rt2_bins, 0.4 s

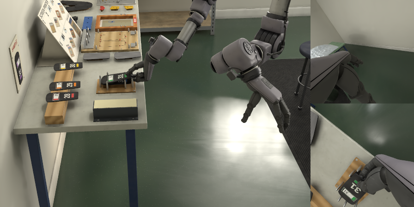R 190 -413 55, 56 -75 -35, -37 15 -92, 0, tips 15 40 124, 21 55 125, 5 52 125, -12 43 56, -28 40 51. L 463 378 257, 19 7 -98, 18 -98 -4, 96, tips 15 12 123, 26 -105 124, 5 -106 125, -16 -106 122, -40 -102 103. Base. Camera 1572 876 1040, -66 -54 -52, -63 78 -1

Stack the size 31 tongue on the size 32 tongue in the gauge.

0 128 128 125 171 166 132 255 127 119 131 128 131 129 128 130 128 128 128 128 128 128 128 128 128 128 128 128 128 0 128 128 128 128 128 128 128 128 128 128 128 128 128 128 128 128 128 128
